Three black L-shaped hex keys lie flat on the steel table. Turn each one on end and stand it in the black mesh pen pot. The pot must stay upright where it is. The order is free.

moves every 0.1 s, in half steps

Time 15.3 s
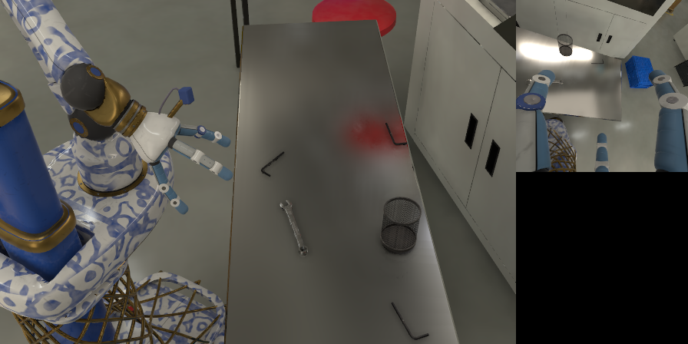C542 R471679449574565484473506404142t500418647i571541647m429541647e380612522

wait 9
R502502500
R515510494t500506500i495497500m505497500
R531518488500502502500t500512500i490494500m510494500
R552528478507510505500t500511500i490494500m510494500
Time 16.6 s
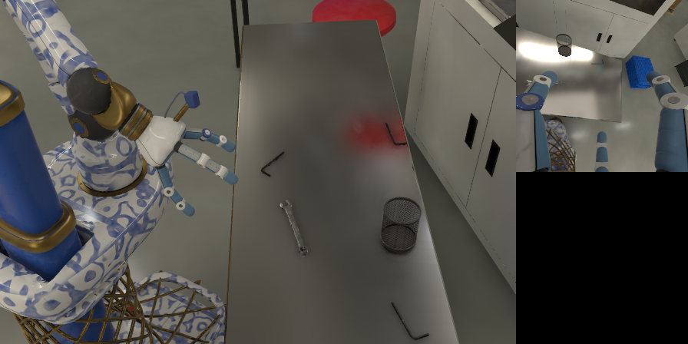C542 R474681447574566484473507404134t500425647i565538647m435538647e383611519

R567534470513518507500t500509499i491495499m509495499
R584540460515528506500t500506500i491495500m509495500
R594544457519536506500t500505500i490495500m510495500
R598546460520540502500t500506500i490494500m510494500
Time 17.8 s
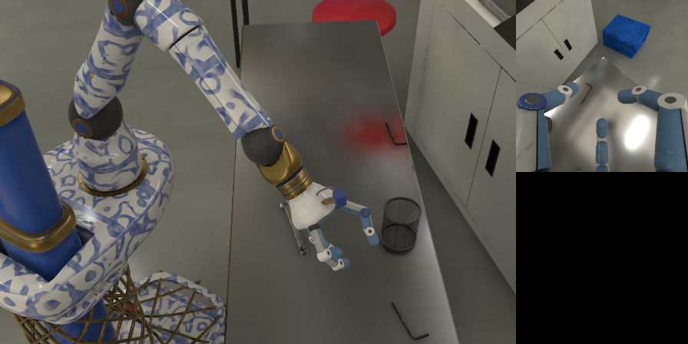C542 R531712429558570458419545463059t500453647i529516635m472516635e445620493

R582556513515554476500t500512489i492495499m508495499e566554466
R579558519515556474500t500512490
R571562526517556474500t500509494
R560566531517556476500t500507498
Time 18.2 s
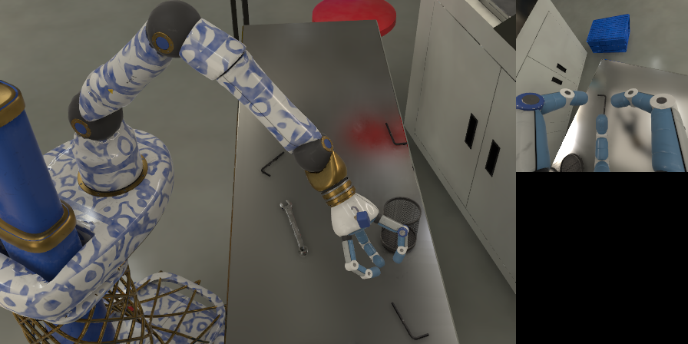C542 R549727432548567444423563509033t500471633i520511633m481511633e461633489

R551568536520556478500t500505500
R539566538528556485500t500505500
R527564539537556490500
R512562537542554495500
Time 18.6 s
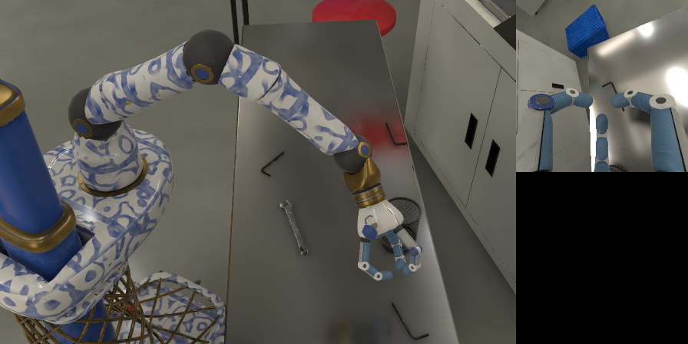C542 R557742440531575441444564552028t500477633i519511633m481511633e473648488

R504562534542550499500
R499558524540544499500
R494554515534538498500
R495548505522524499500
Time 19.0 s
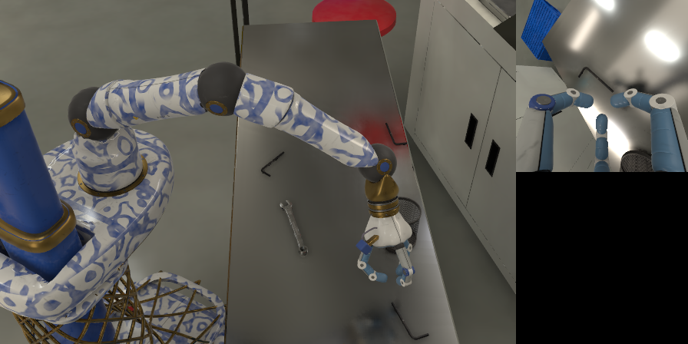C542 R557756446514590458468544584028t500478633i519511633m481511633e477660482

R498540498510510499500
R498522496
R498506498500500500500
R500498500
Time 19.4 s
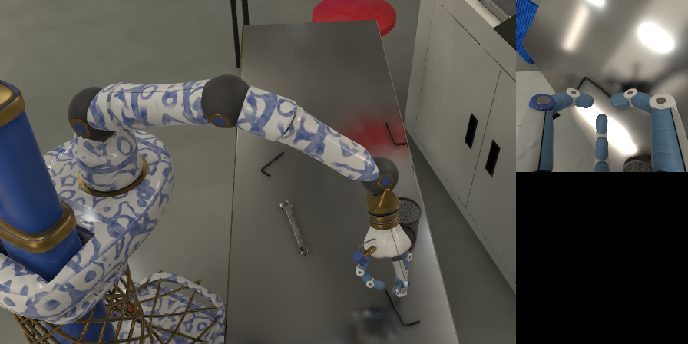C542 R556761446513591461472541587028t500478633i519511633m481511633e478664480

hold
hold
R500500514500502500500
R498498534500504500500
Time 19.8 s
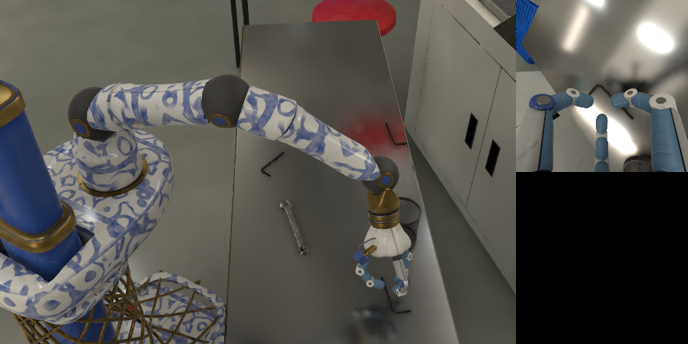C542 R556761447512591461473541587028t500478633i519511633m481511633e478664481

R498498549500506500500
R498498551500506500500
R498500534
hold
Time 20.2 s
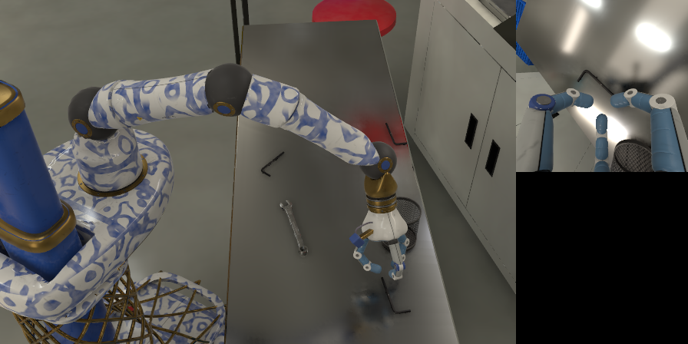C542 R556761457511591461476541588028t500478633i519511633m481511633e479662486

hold
R503500510506508501500
R507500521510514503500
R509500523510514503500
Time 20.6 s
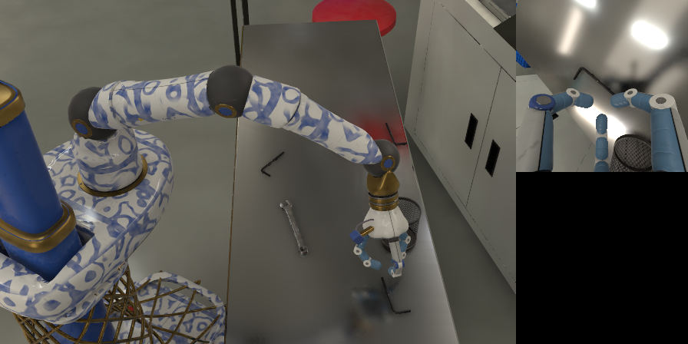C542 R556761459508593464480537591028t500478633i519511633m481511633e480664486

R509500523510512503500
R504498514508508501500
R500500504
hold
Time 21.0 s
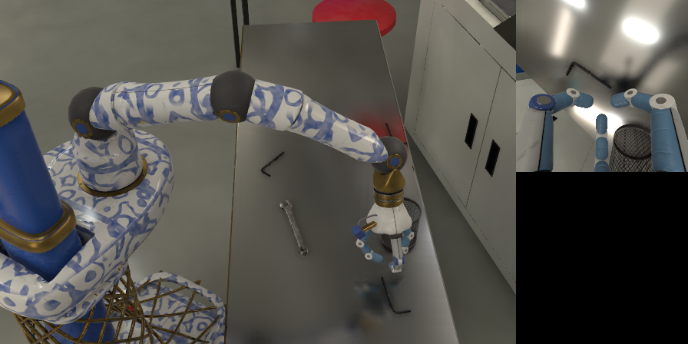C542 R557761462505595468486532594028t500478633i519511633m481511633e481666486

hold
R495518489i498499499m502499499
R491536477498500500500t500503498i495497497m505497497
R489544473t500500499i498499499m502499499
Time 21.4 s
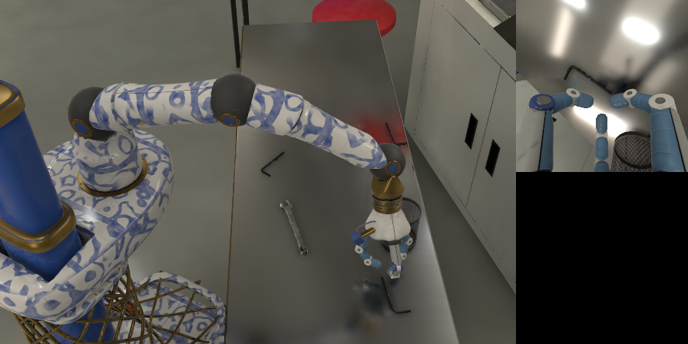C542 R557765460505595468486532593024t500479632i517510632m483510632e481668485

R489540477t500503499i496498498m504498498
R494524485500498500500t500500501i502501501m498501501
hold
hold
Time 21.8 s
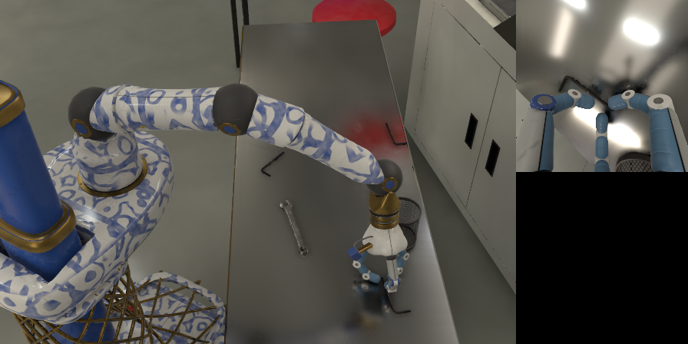C542 R555771457505595468485532593023t500480632i517509632m483509632e482671483

Ri501501501m499501501
R500500500
R500504500
R498508500
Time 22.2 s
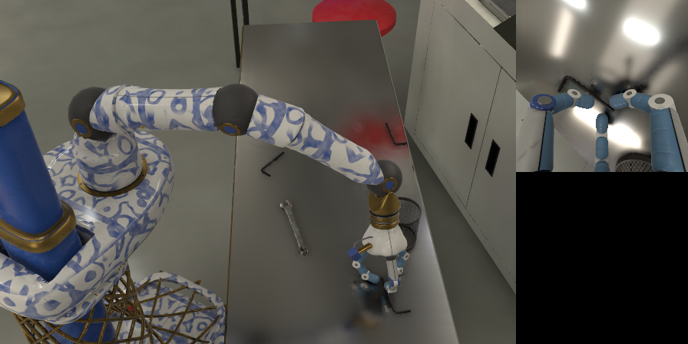C542 R555771457505595468485533593025t500480632i518510632m482510632e482671483

R500510500
R500510500
R500500500
hold
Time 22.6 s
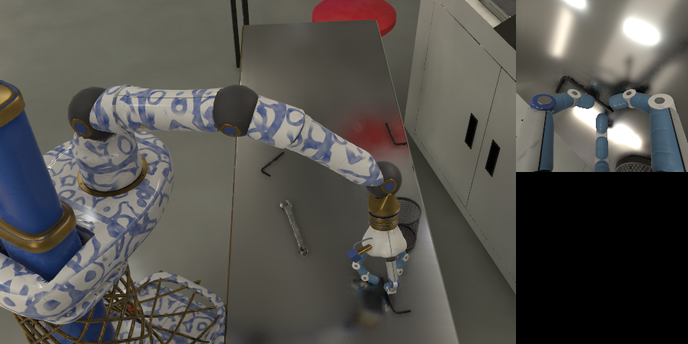C542 R555772457505595468485533593024t500480632i518510632m483510632e482672483

hold
Rm500500501
hold
Rt500501500
Rt500502500i499499500m501500501
Rt500505500i496498500m504498500
R500502500500502500500
R500504500t500504500i496498500m504498500
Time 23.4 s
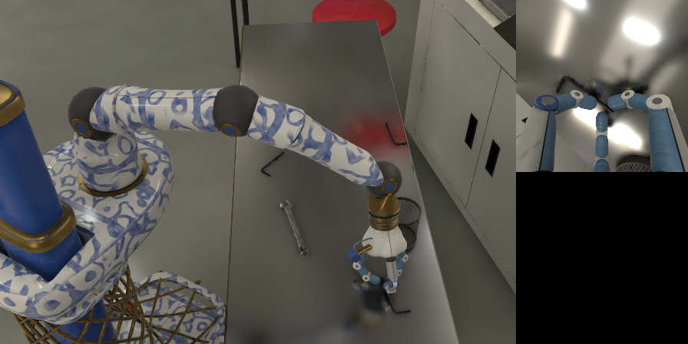C542 R555772457505595468485532593017t500484632i515509632m486508632e482672483

R500504500t500504500i496498500m504498500
Rt500504500i496498500m504498500
R500504500t500504501i496498501m504498501
Rt500504500i496498501m504498501
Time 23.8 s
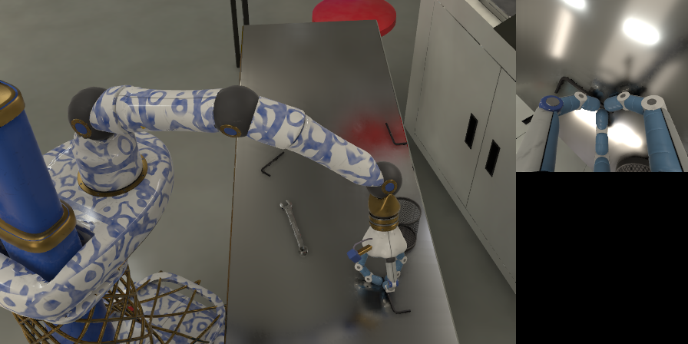C542 R555772457505595468486533593007t500488632i510506632m490505632e482672483

Rt500504500i496498501m504498501
Rt500505500i500501500m500501500
Rt500505500i500501499m499501499
Rt500499500i498499499m502499499
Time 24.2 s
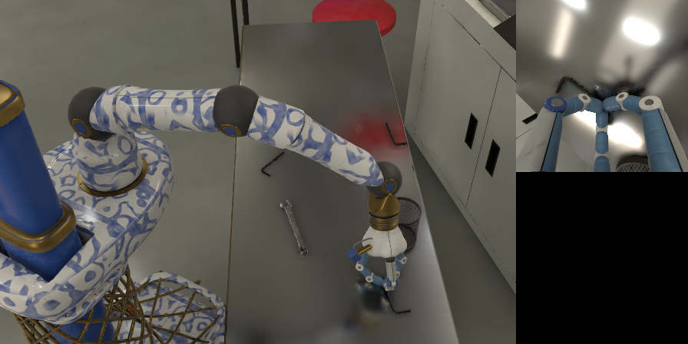C542 R555772456505595468486533593002t500494632i510506633m491505633e482672483

Rt500501499i494496497m506496497
Rt500503497i491495494m509494494
Rt500505496i489495492m511495492
Rt500505497
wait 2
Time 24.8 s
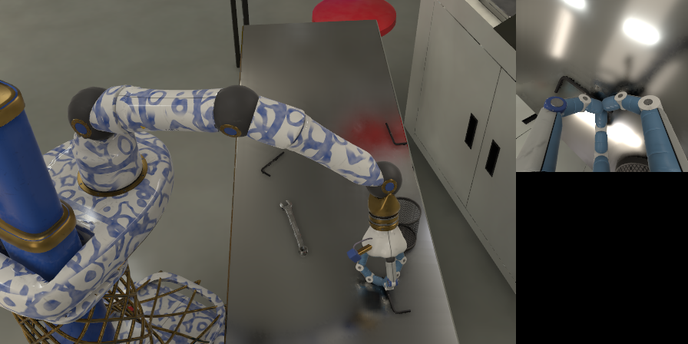C542 R555772457505595468486532593001t500494631i509504633m491503633e482672484

R504486498498500500500
R508466497496498500500
R520444498490492499500
R530430498480484502500
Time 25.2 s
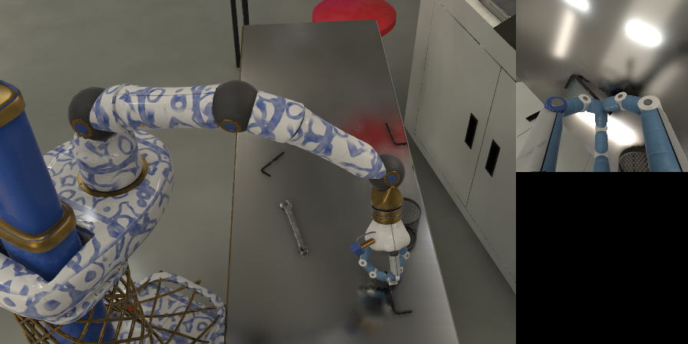C542 R557766456506593464483536592000t500494631i509504633m492504633e482669485

R542422499469472508500m510495493
R548422500461462513500i490496493
R549428502458458519500
R545432505456456523500
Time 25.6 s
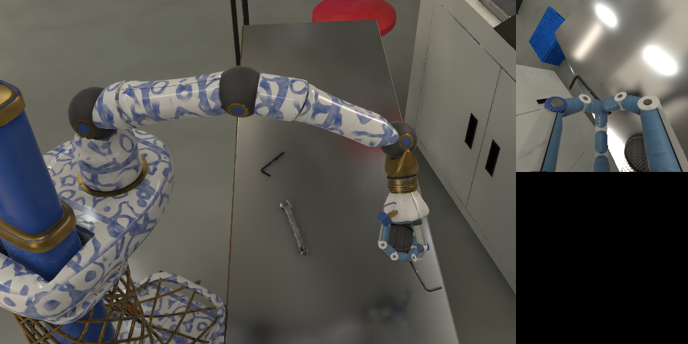C542 R567749455510582444457554572000t500494631i509504633m492503633e485669495

R541434505457454527500
R535438508461454531500
R527442511468452536500
R522444514475452541500
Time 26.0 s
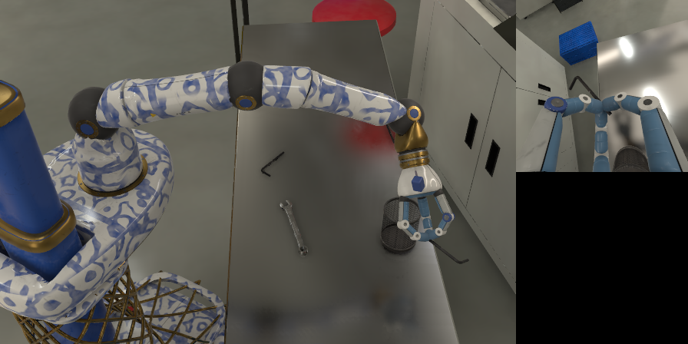C542 R575735457515567427425555535000t500494631i509503633m492503633e486671503

R514448516481452546500
R510456517485452548500
R508462519487452548500
R507464521487454548500
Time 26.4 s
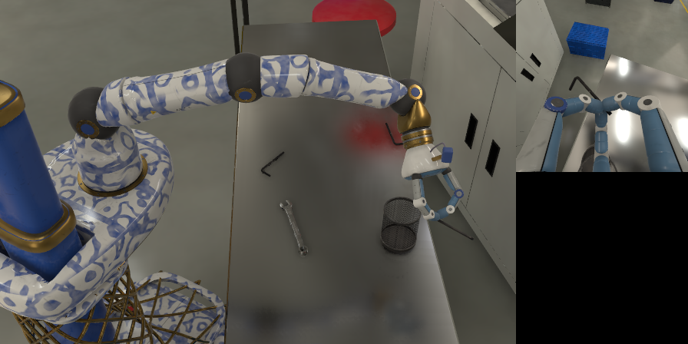C542 R577724461519564426403526498000t500494631i509503633m492503633e486668505

R507470525487454548500
R507476527487452548500
R505480526485452548500
R505484528486452550500
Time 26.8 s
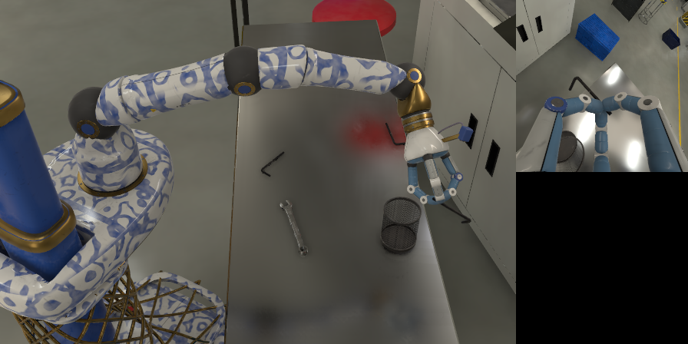C542 R579719466521564426408488463000t500494631i509503633m492503633e485666507

R505492530486452550500
R505496530485454548500
R506498532485452548500
R504502534487452548500
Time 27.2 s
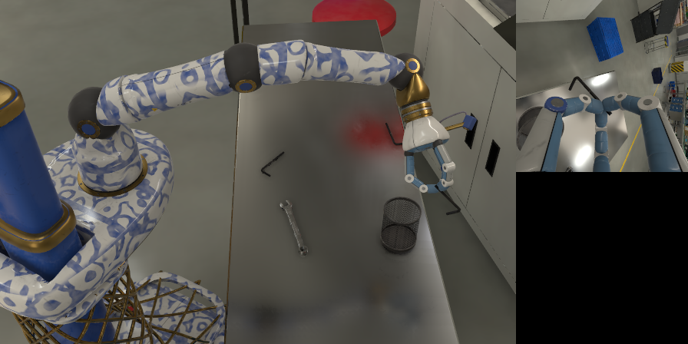C542 R580717472523565427432457440000t500494631i509503633m492503633e485665509

R498506534490452550500
R492510533490452550500
R481514530491452547500
R471516530493452547500
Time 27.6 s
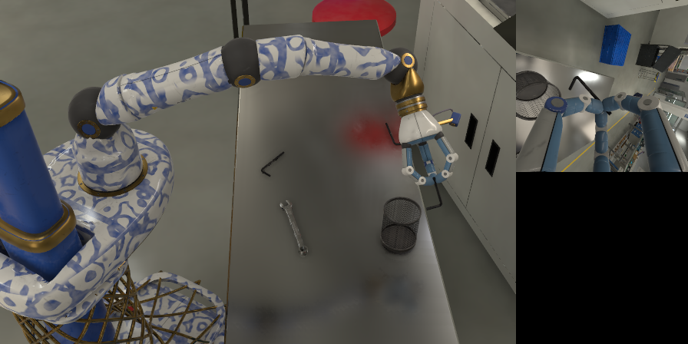C542 R578720480525568431484433428000t500494631i509503633m492503633e484662509

R467518526495456543500
R466520520496462535500
R471520513499474524500
R479518509500486514500
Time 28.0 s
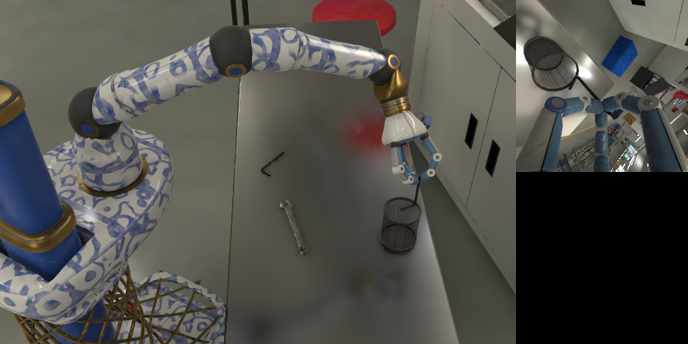C542 R572724485526572435521430431000t500494631i509503633m492503633e480654506

R491512505
R496504502500498502500
R498500500
hold
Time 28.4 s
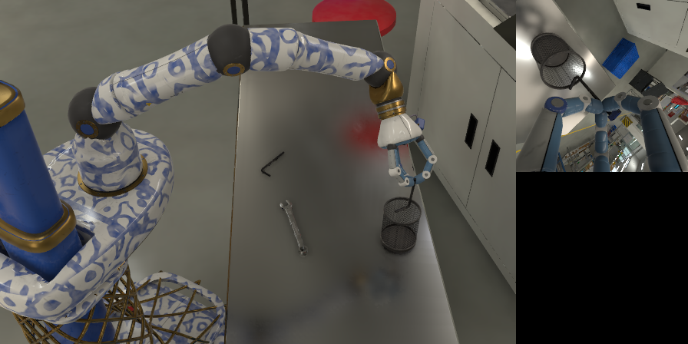C542 R570726486525573436527431433000t500494631i509503633m492503633e480653506

R502502500502502502500
R508518497506502503500
R513536494509500505500
R510552497506500503500
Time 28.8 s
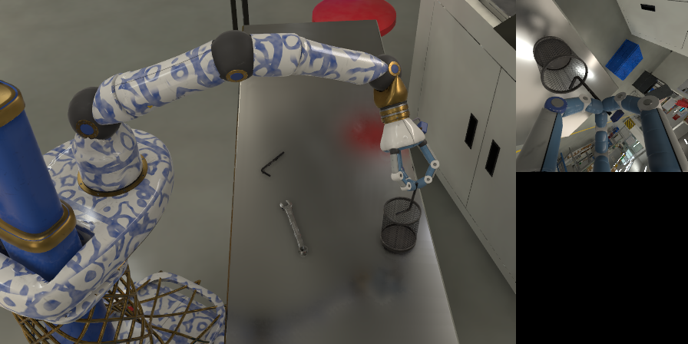C542 R571729485524575438528434430000t500494631i509503633m492503633e482658505

R506558499
R502550500
R500538500
R498524500
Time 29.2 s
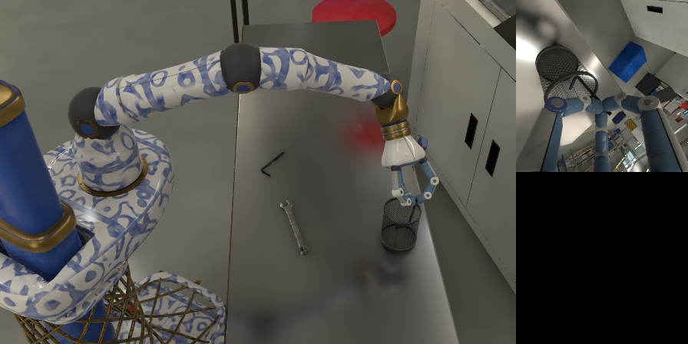C542 R572741485523576440528435429000t500494631i509503633m492503633e484664505

R500512502t500503498i492497495m508496495
Rt500501499i497499498m503499498
R500498500t500499500i501500500m499500500
Rt500499500i501501500m499501500
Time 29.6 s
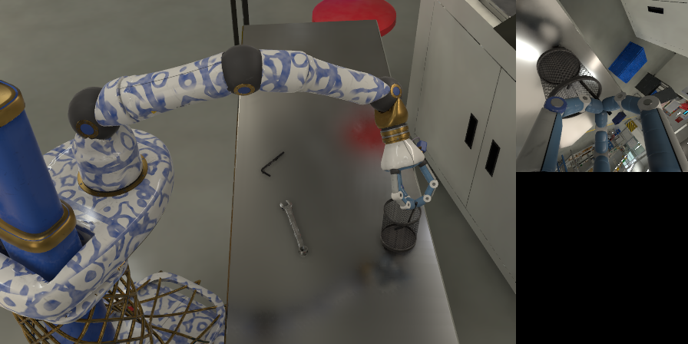C542 R572743485523576440528435429001t500493631i509504633m491504633e485664505

Rt500495500i503502500m497502500
Rt500492501i505504500m495504500
hold
hold
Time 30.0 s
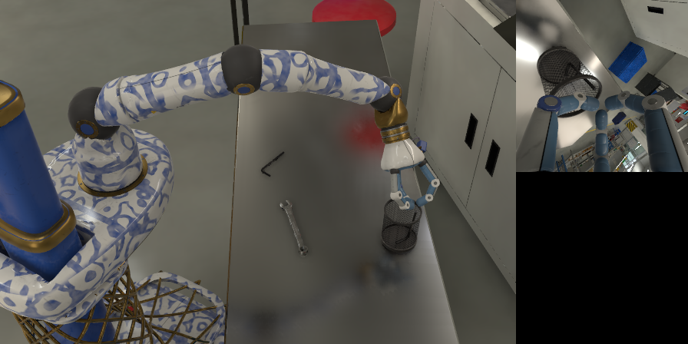C542 R572742485523576440528435429013t500486632i513507633m487507633e485664505

Ri501501500
R500496500
R498484504498500500500
R497468510498502498500
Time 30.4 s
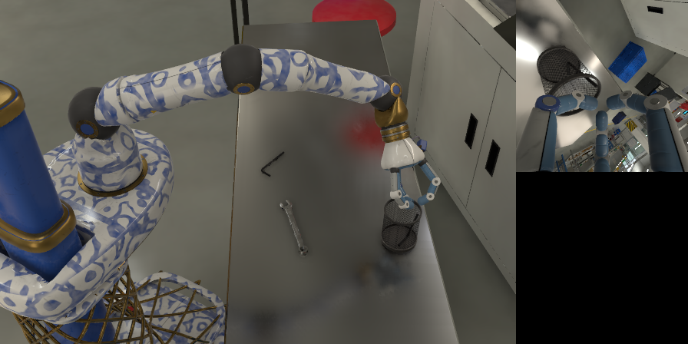C542 R572741485523576439528435429015t500485632i514508633m486508633e484663505

R493462525494510487500
R487464540491520471500t500498500i501501499m499501499
R480472557491530459500t500493500i505503499m495503499
R476482567494536448500t500498500i501501500m499501500
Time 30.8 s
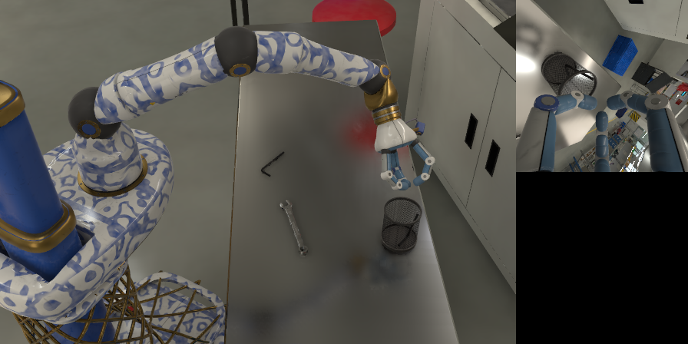C542 R570733494528568432505428430019t500482632i515509632m485509632e482657512

R470492574500536446500t500494500i505503500m495503500
R467498578506534445500t500491500i509505500m491505500
R465502577512534446500t500486502i513508503m487508503
R463506577518534448500t500487507i515509510m485509510
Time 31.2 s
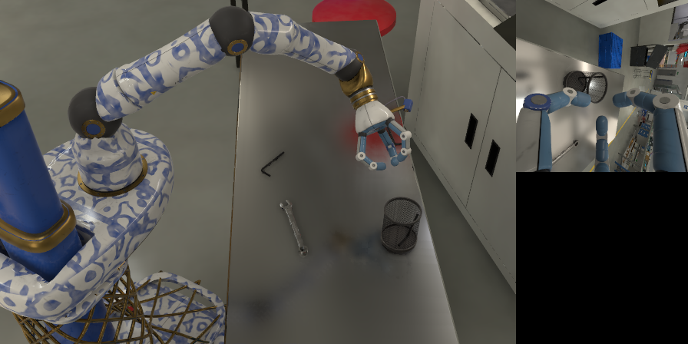C542 R563732510536557426459439432039t500472633i524514633m476514633e479653525

R460510575524534449500t500484513i515509513m485509513
R458512575528532450500t500483511i515508510m485509510
R454512574531532452500t500483506i514508505m486508505
R452512570531534452500
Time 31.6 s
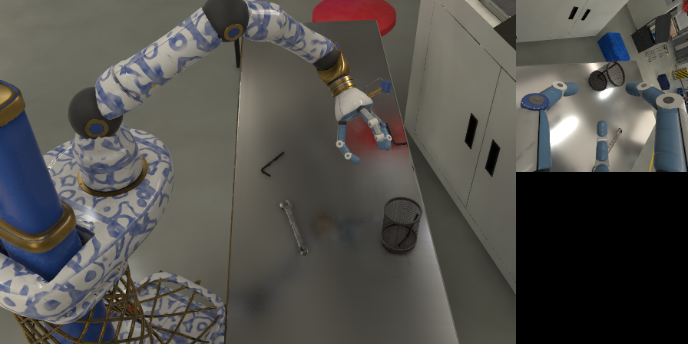C542 R554735527540557429426475438082t500451647i543525646m457525646e476650533

R452516568531534454500
R449516566531534454500t500497500
R447516563533534454500
R447518561535536454500
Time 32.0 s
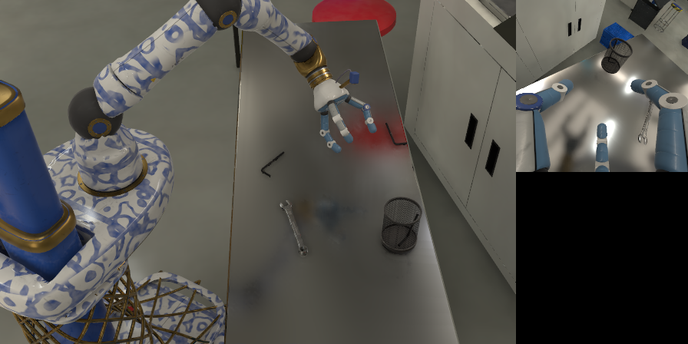C542 R543738541544559432411518458094t500444647i548528647m452528647e472648541

R446520557535536456500
R446522555535536458500
R446522551538538461500
R445522545542538465500
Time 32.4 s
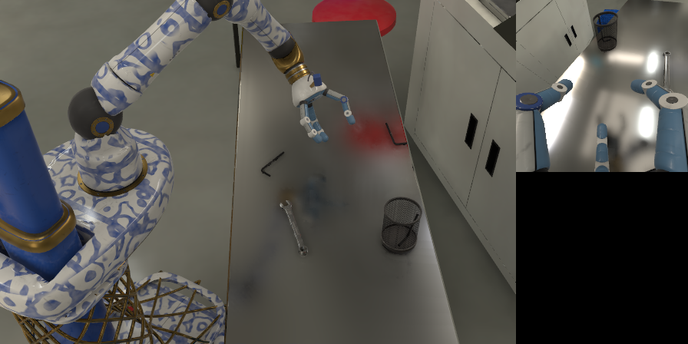C542 R531743554546562437416554492095t500444647i548528647m452528647e467647547

R448524540547540468500
R450526536549540474500
R457528529550542482500
R460530523551544488500
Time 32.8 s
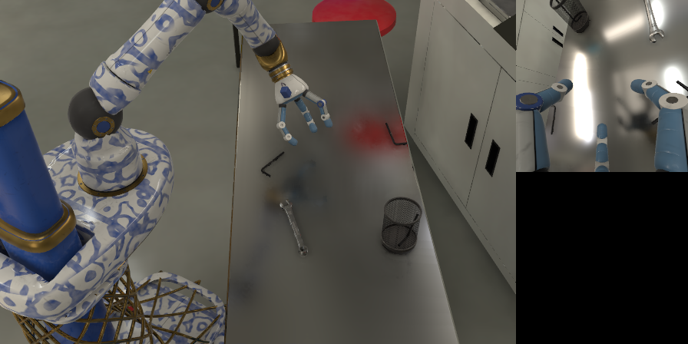C542 R521749562543574448433564537095t500444647i548528647m452528647e464643548

R470534516547542490500
R477536511539538493500
R488536501526524497500
R497534494512512499500
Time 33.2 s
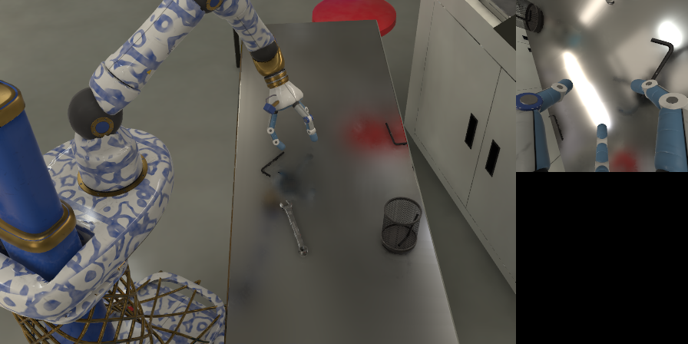C542 R515757565535585461451553569095t500444647i548528647m452528647e465642545

R502522496
R502508500502500502500
hold
hold
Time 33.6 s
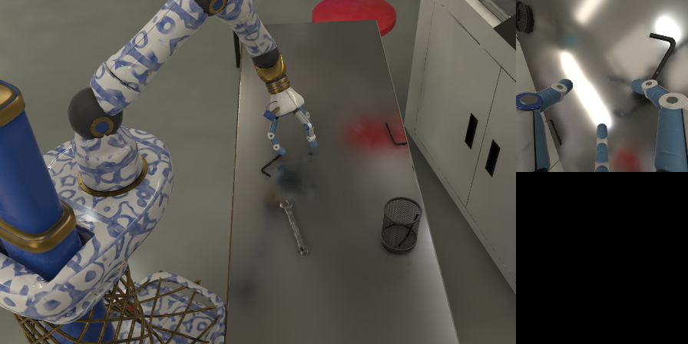C542 R516760564534586462452551571095t500444647i548528647m452528647e466643545

hold
R500502500
R504506502
R506506501
R504506502
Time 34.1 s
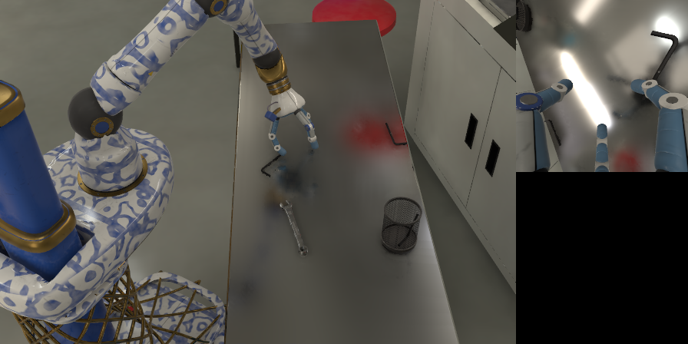C542 R516761564534586462452551571095t500444647i548528647m452528647e467644546

R504508502
R504508502
R504506502500500498500
R504506502
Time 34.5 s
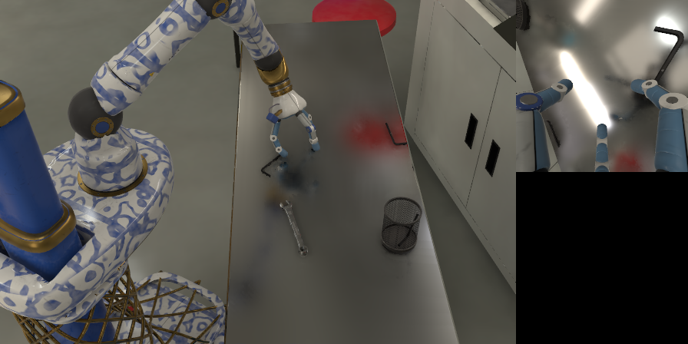C542 R517763565535586462452551571095t500444647i548528647m452528647e467646546

R504508502
R502510500
R500510498e508508497
R500510498
